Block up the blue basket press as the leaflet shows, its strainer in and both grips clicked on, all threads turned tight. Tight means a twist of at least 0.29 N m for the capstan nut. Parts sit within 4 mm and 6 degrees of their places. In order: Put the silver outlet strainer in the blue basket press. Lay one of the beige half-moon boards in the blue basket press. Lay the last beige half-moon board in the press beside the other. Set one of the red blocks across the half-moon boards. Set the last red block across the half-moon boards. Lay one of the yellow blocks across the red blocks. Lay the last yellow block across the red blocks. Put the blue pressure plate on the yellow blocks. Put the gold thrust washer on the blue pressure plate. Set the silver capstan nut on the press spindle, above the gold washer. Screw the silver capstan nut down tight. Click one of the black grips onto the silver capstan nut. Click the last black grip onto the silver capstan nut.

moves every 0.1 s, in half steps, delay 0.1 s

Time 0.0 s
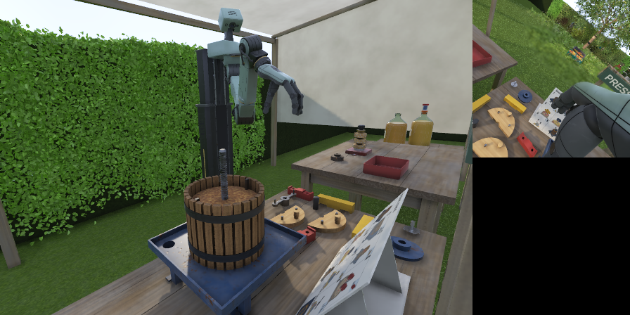C515 R542514466500600500576500435115t519487648i527625649m505626650r484626645e511523537

hold
R500488500501500494500
R498468500501500484500
R496456499498498476500
R496452501495498468500
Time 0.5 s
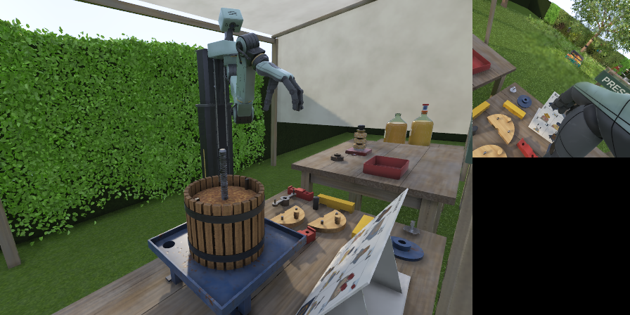C515 R542510466508600500576494435115t519487648i527625649m505626650r484626645e509522536

R498452500496498464500
R500456500498496464500
R504454497500494464500
R510448496506494464500
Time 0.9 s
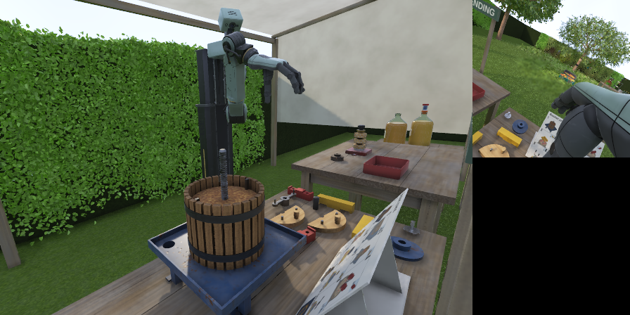C515 R543499466534594498573473437115t519487648i527625649m505626650r484626645e501521536

R515434493514496475500
R523422492523498492500
R527422493523500502500
R521438494515500504500
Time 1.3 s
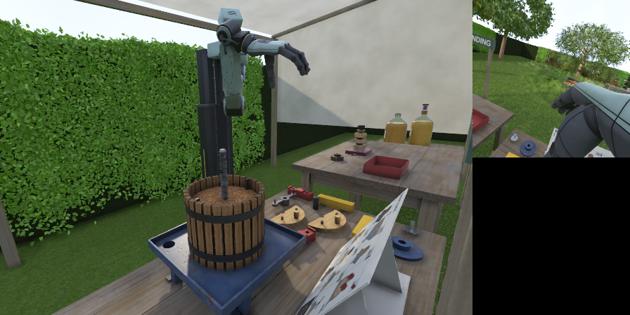C515 R547486465546588509570469436115t519487648i527625649m505626650r484626645e499512531

R512464496
R502486500
hold
R500500500
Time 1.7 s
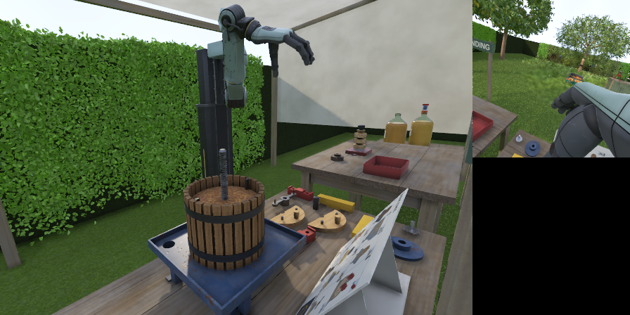C515 R550477464545588515571475434115t519487648i527625649m505626650r484626645e501502527

hold
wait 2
B500500497
B501500493
B502500489
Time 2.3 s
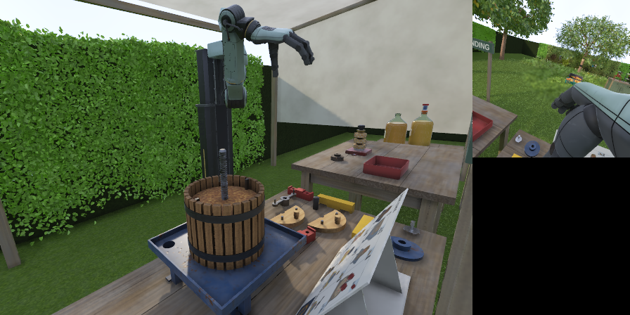C515 R549477464545588514571475434115t519487648i527625649m505626650r484626645e500502527

B503500484
B504500480
R498500500 B505500476
B505500472
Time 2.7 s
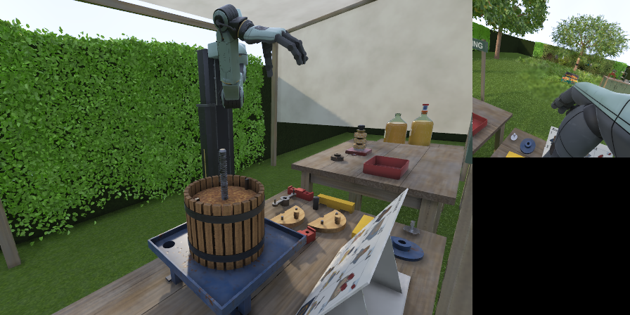C515 R542477461546588512568475431115t519487648i527625649m505626650r484626645e496502526

B506500467
B506500464
B507500460
B508500457
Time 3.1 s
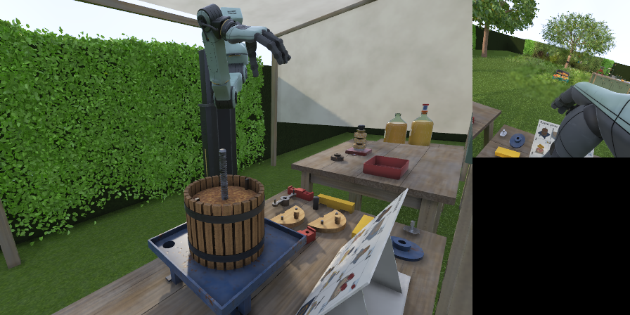C515 R527477455547588508561475425115t519487648i527625649m505626650r484626645e487502524

R498500500 B509500453
B509500450
B509499446
B510499444
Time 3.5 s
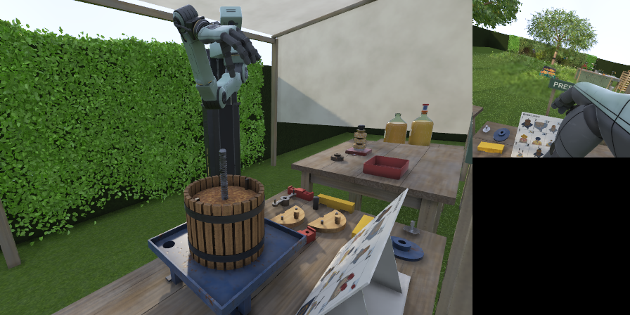C515 R503477448547588501549475417115t519487648i527625649m505626650r484626645e474502522

B511499442
B511499440
R500500498502502500500 B511499437
B512499436
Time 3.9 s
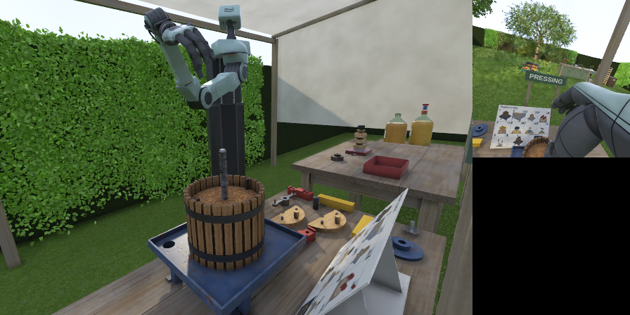C515 R472477445547588493533475409115t519487648i527625649m505626650r484626645e456502523

R498498502500500500500 B512499434
B512499433
B512499432
B513499431
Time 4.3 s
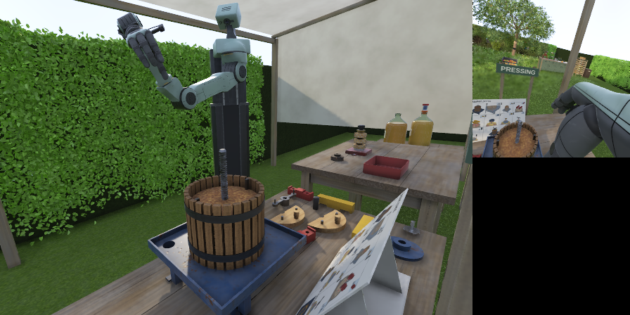C515 R437477449544588484514475404115t519487648i527625649m505626650r484626645e438502528

B513499430
B513499430
B512499430
B512499430
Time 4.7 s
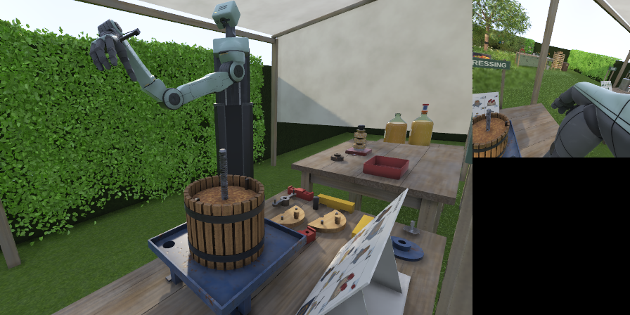C515 R401477460540588474493475403115t519487648i527625649m505626650r484626645e419502537

B513499431
B513499432
B512499433
B511499434
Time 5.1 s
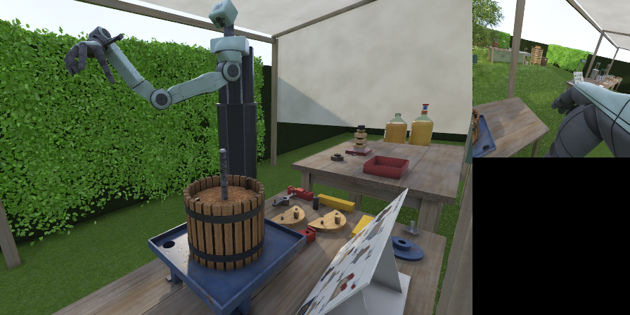C515 R369477478533588466472475407115t519487648i527625649m505626650r484626645e404502550

B511499435
B511499437
B511499440
B511499443
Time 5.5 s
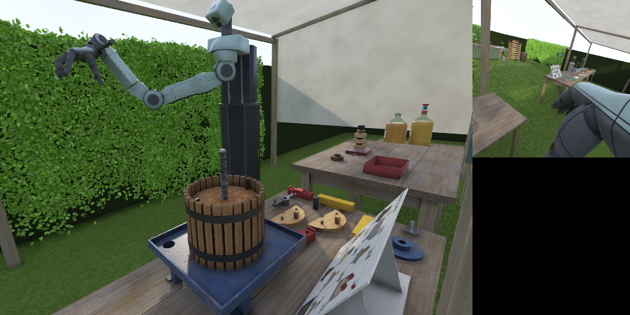C515 R344477502526588460454475415115t519487648i527625649m505626650r484626645e392502565

R502500498 B510499445
B509499448
B509499451
B508499454
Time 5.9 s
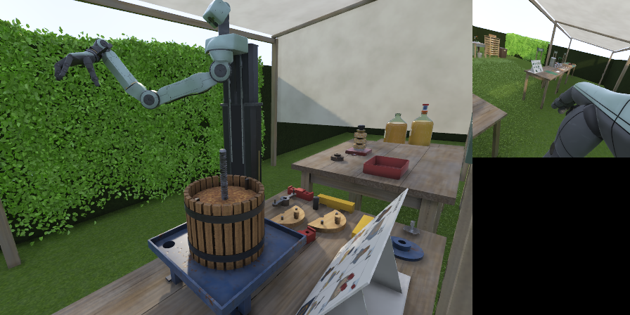C515 R326477525519588457440475424115t519487648i527625649m505626650r484626645e384502579

B507499458
B507499461
B507499464
R500500498 B506499469
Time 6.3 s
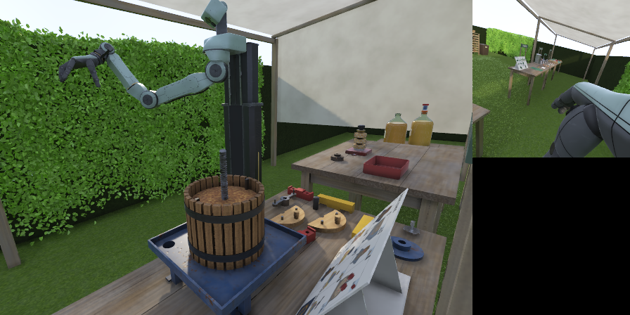C515 R316477543513588455432475431115t519487648i527625649m505626650r484626645e380502591

B505499473
R502500498 B504499477
B503499480
B502499485
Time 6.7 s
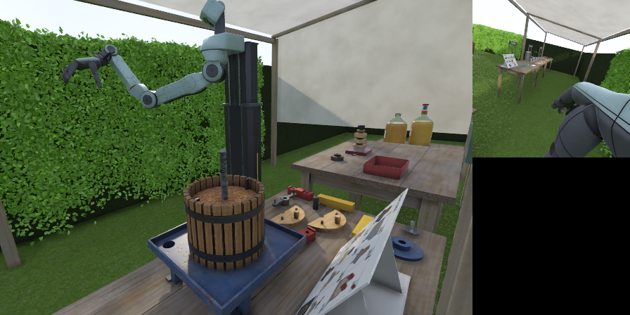C515 R309477557509588454426475438115t519487648i527625649m505626650r484626645e378502599

R502500498 B501499489
B501499493
B501499498
B502499504
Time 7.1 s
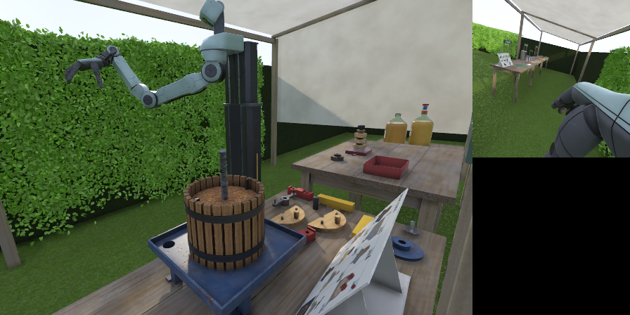C515 R307477564507588453423475441115t519487648i527625649m505626650r484626645e377502602

B504499510
B507499517
B510500524
R499500496 B513500531
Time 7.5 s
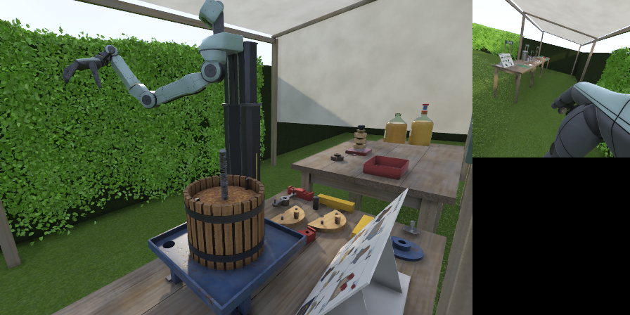C515 R307477559508588453424475440115t519487648i527625649m505626650r484626645e376502598

R499500494 B515500536
B518500542
B520500548
B522501555
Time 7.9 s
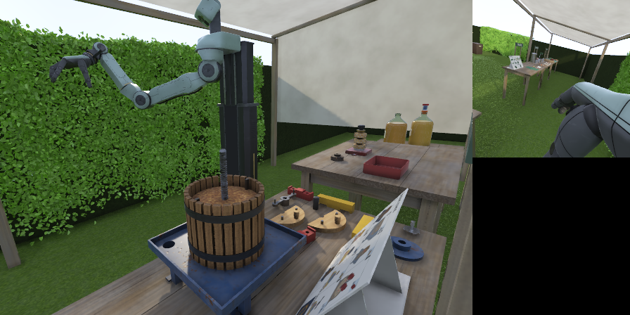C515 R306477538512588454430475433115t519487648i527625649m505626650r484626645e371502583

B524501560
R501500496 B526501563
B528502567
R502500498500498500500 B529502572
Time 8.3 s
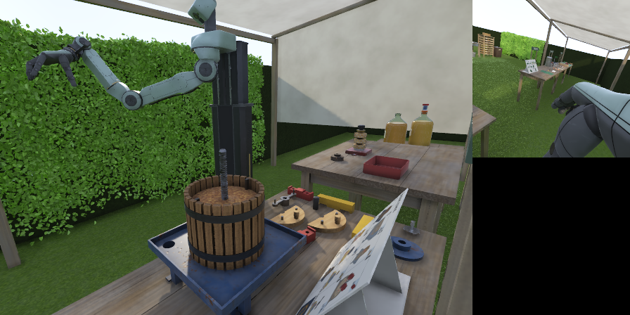C515 R309477508518588456439475424115t519487648i527625649m505626650r484626645e367502559

B530503573
B531503574
B532503574
B532503573
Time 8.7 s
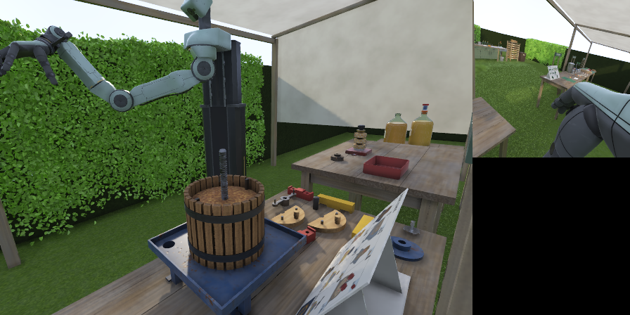C515 R323477460528588462459475412115t519487648i527625649m505626650r484626645e368502526

B532503573
B532503572
B532503571
B531503568
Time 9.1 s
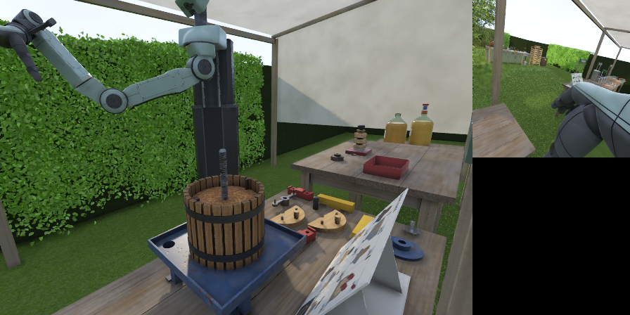C515 R346477418536588469479475405115t519487648i527625649m505626650r484626645e376502492

B530503565
B529503562
B528503559
B526503554
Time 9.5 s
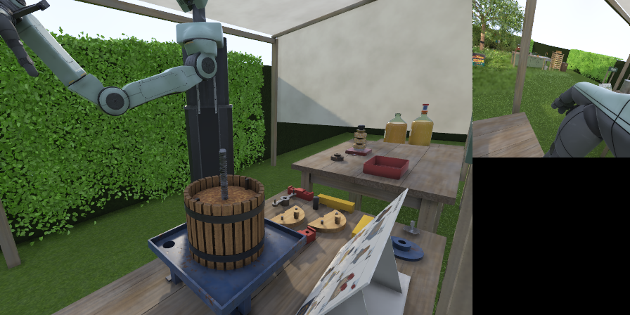C515 R377477383541588477499475403115t519487648i527625649m505626650r484626645e390502462

R500498502 B524503549
B522502544
R499498504 B520502540
B518502537
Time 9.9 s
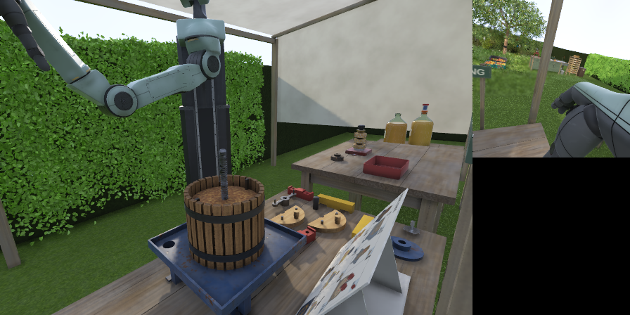C515 R405477361544588484514475404115t519487648i527625649m505626650r484626645e406502440

B515502532
R500500500 B513502526
B510502521
R496498503 B507502516
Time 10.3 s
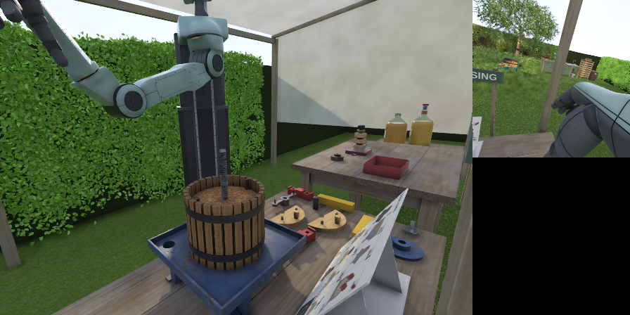C515 R423477350546588488523475406115t519487648i527625649m505626650r484626645e417502428

R496498503500502500500 B504502511
hold
B501502506
B500502511
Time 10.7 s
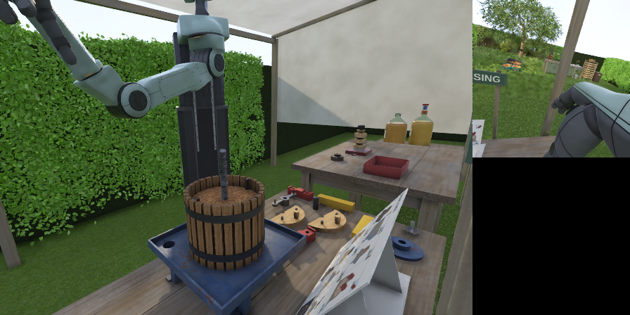C515 R430477345546588490526475407115t519487648i527625649m505626650r484626645e421502424

B500502518
B500502525
R504500499 B500502531
B500502536
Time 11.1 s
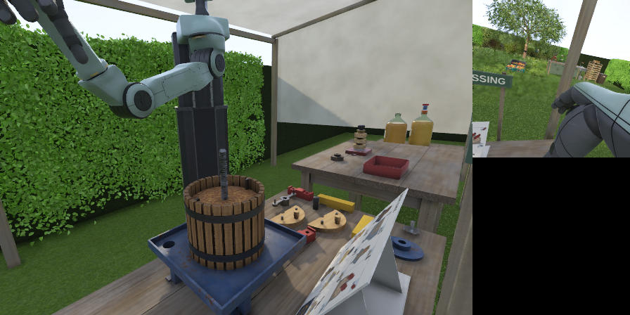C515 R439477344547588492531475408115t519487648i527625649m505626650r484626645e426502422

R502500502 B500502542
B499502547
B499502552
B499502557
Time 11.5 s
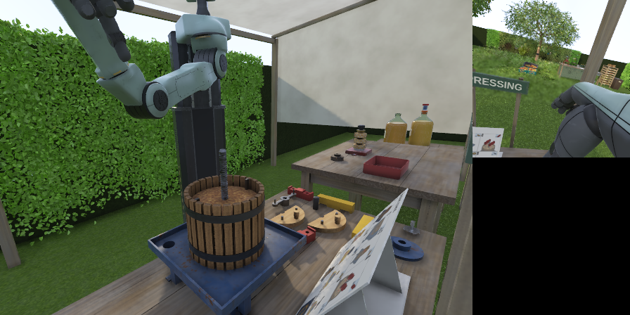C515 R462477342547588498542475413115t519487648i527625649m505626650r484626645e439502418

B499502559
R502500500 B499502562
B499502565
B498502567
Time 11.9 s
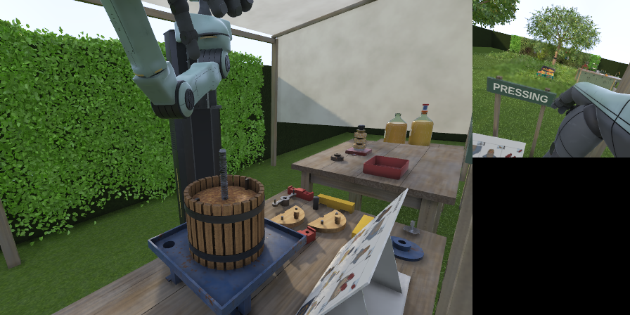C515 R491477343547588505555475420115t519487648i527625649m505626650r484626645e459502414

B498502567
R500498502 B499502568
B499502567
B499502564
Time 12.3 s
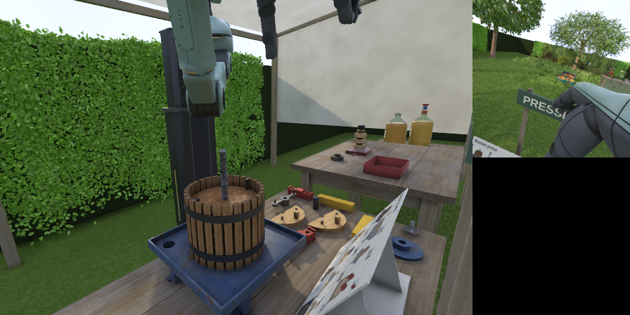C515 R533477354544588516572475435115t519487648i527625649m505626650r484626645e482502415

B499502562
B499502560
B499502557
B500502552
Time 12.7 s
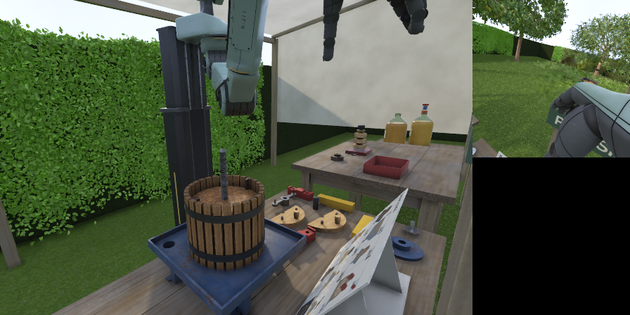C515 R565477370540588524583475450115t519487648i527625649m505626650r484626645e503502421

B500502547
B499502541
R496500499 B499502536
B500502531
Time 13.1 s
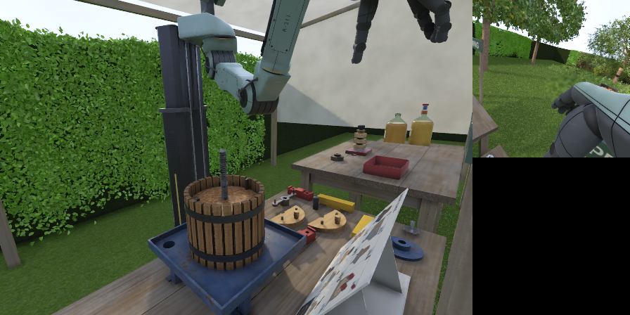C515 R585477385537588529589475462115t519487648i527625649m505626650r484626645e518502427

B500502524
B500502516
R497500496 B500502510
hold
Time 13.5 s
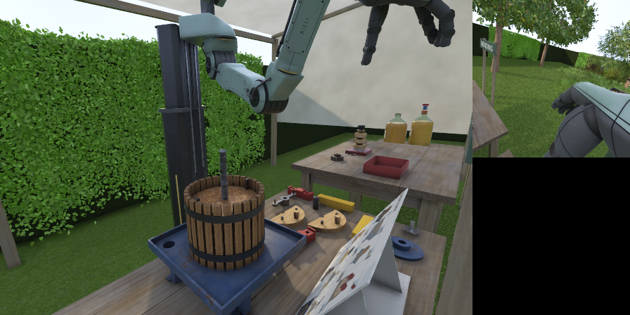C515 R596477396534588532592475470115t519487648i527625649m505626650r484626645e525502431

hold
hold
R502500502
hold
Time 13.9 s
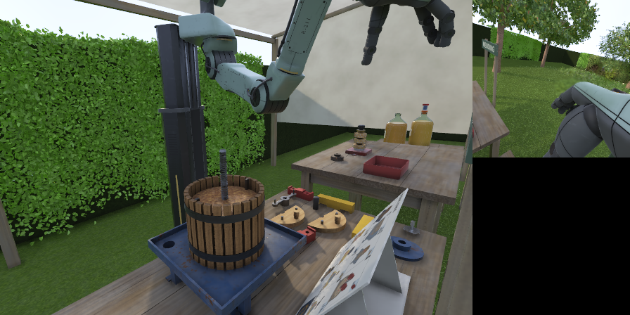C515 R597477396534588533592475471115t519487648i527625649m505626650r484626645e525502432

hold
hold
B500500500
Ri501500500r500496501
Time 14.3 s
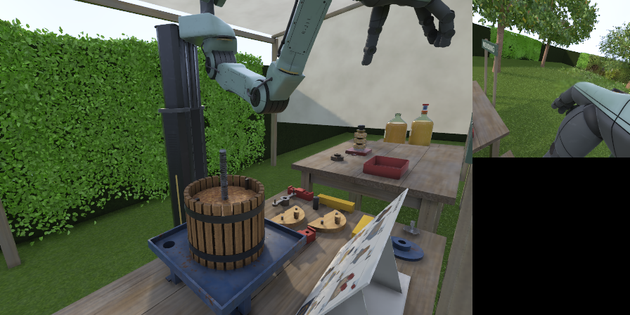C515 R597477396534588533592475471115t519487648i527625649m505626650r484626645e526502432

Ri502500500m501500500r499473499
Ri503500500m502500500r501433476
Rm503500500r503430446
Rr503456439
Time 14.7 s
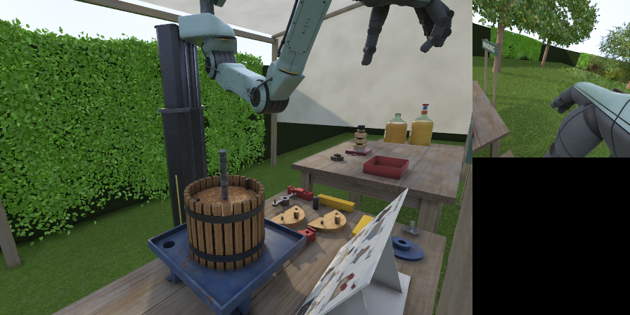C515 R597477397534588533592475471115t519487648i529625649m506626650r483592643e525502432

Rr502488459
Rr500501486
Rr500501495
R505508503t500502501i500495501m500498500r500500498
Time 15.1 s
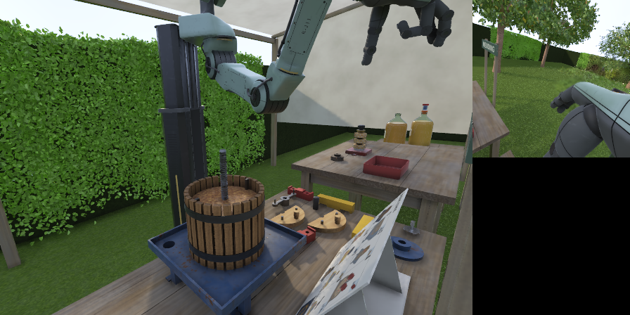C515 R597477396534588533592475471115t519487647i530625649m508626650r486549581e526502432

R514532510500504502500t500506501i500492501m500494500
R525558516502510502500t500509501i500489500m500491500
R534578521502514502500t500511501i500490500m500489500
R538590524503516504500t500509501i500490500m500489500
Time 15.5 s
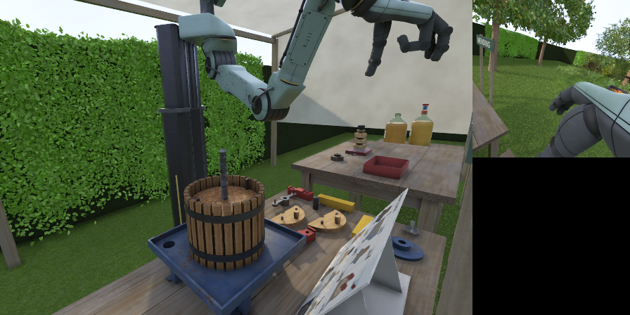C515 R600484398534588532591476467108t520491648i530616650m508620650r486548579e527508435

R539592526503518506500t500506500i500490500m500489500
R539594526503520506500t500504499i500489500m500489500
R538594524503520504500t500503498i500489500m500489500
R538594524503520504500t500506499i500489500m500489500
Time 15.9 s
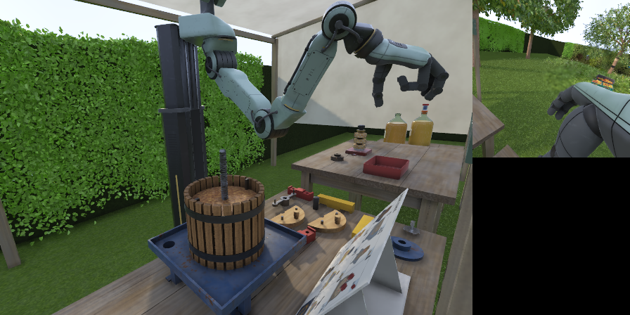C515 R608504403536589530587480454083t520502649i530603650m508606650r486548579e530524446

R540594524505522503500t500508500i500489500m500489500
R541592526505524505500t500510500i500490500m500489500
R541592526505526505500t500511500i500495500m500495500
R541592526505526503500t500511500i500497500m500495500
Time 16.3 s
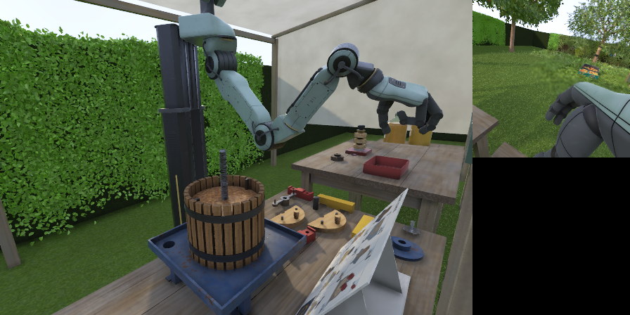C515 R618528409538589526577486438057t520512649i530588650m508590650r486548579e531538459

R541594526505526503500t500511500m500496500
R539594526505528503500t500501500i500498500m500498500
R541594526505530503500t501516497i500491498m500491497r500500498
R541592526505530503500t500501500i501500500m500499500r500500501
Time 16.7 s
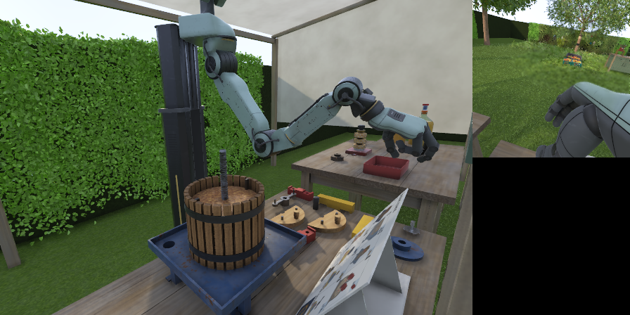C515 R626546414540589522565490424045t520522649i530586650m508586650r486548579e531547473

R541592528504528501500t500501500i500501500r500500501
R541594528506528501500t499497501i500505501
R541594528506528501500
R541592528504526501500
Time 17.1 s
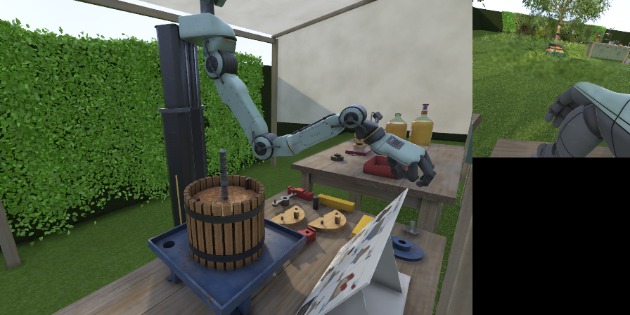C515 R636569420543589517545496411040t520526649i530585650m508585650r486548580e531552483

R541594528504524501500
R541592526504522499500
R540586524504518499500
R540578522502514500500
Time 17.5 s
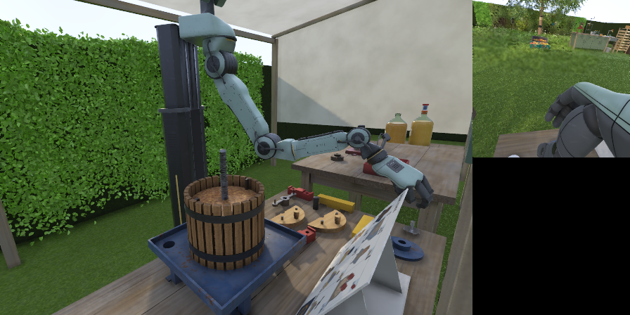C515 R645590426545589513529499404040t519526649i530586650m508585650r486548580e533554490

R533560517
R524540510
R512516502
hold
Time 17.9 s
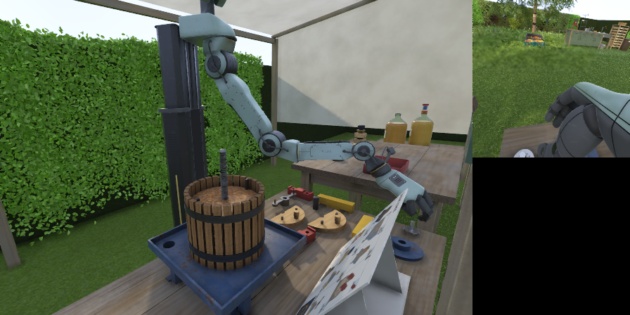C515 R652602429545588511525500403040t519526649i530586650m508585650r486548580e538551491

hold
hold
R486494514502498502500
R472488527503496504500
R476496528500500502500
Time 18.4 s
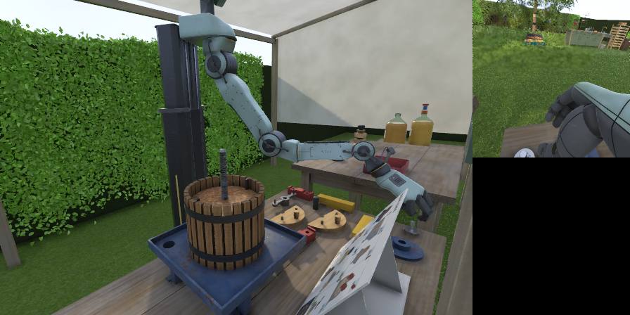C515 R651601430545589512525500403040t519526649i530586650m508585650r486548580e537552492

R486508525500504498500
R494510513499502496500
hold
R502500500500500500500
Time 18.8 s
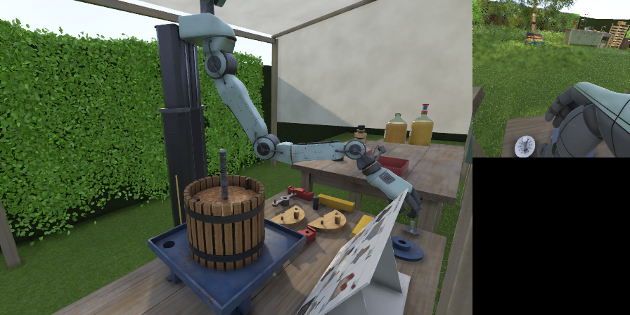C515 R647602435545588511524500403040t519526649i530586650m508585650r486548580e533556496

R500500500
R502502502
R513516504
R526532508
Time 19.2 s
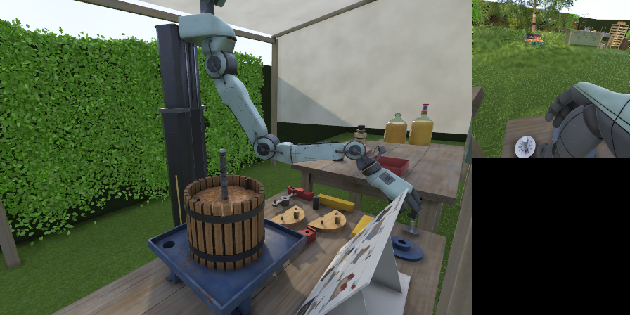C515 R647602435546588511524500403040t519526649i530586650m508585650r486548580e533556496

R534542509
R536546508
R534544509
R532542509t500503500i500498500m500498500
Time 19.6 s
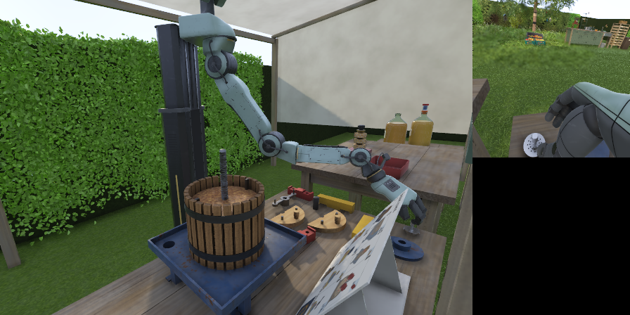C515 R654610437545588512524500403040t519526649i530586650m508585650r486548580e539552495

R525532506t500505500i500495500m500495500
R517522505i500498500m500498500r500500499
R507510503t500501500i500499500m500499500r501500500
R502502500t500501500i500499500m500499500
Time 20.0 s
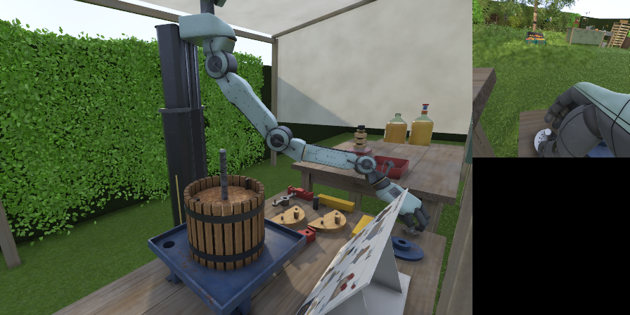C515 R660617438545588512524500403034t520530649i530583650m508582650r486548580e546546493

Rt500504499i500497499m500497499r500500499
R500500500t500501500i500498500m500499500r499500500
Rt500503500i500496500m500496500
Rt500503500
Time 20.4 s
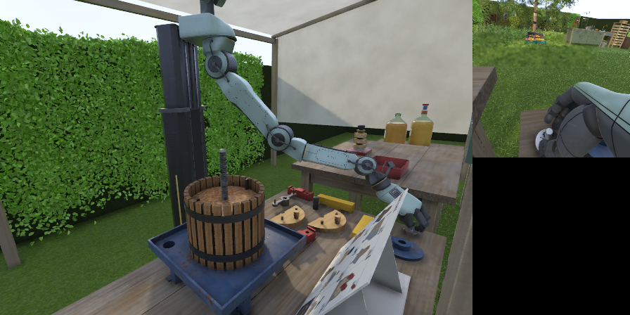C515 R660618439546588511524500403029t520533648i530580650m508580649r487548579e547546493

Ri500495500m500495500
Rt500504500i500495500m500495500
Ri500495500m500495500
Rt500503500i500495500m500495500
